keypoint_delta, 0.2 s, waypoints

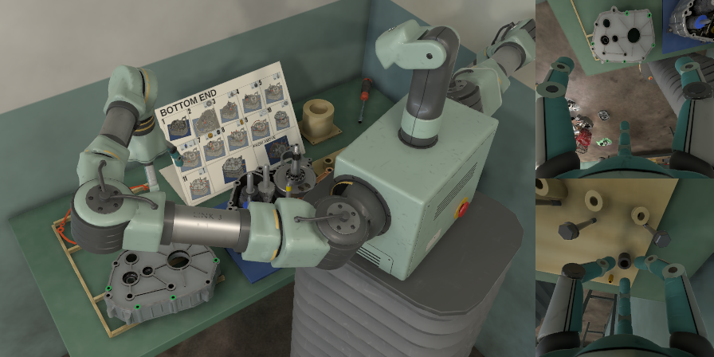R 477 1253 1359, 0 100 0, 95 0 31, 33, tips 0 -24 147, 21 12 147, -21 13 147. L -241 893 893, 0 100 0, 65 0 76, 142, tips 0 82 147, 71 -41 147, -71 -41 147. Base. Camera 1295, 0 70 71, 100 0 0

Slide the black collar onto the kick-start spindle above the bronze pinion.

R499502500496501498505501501i500500500m500500500 L500500500500500500500500500 B500500500
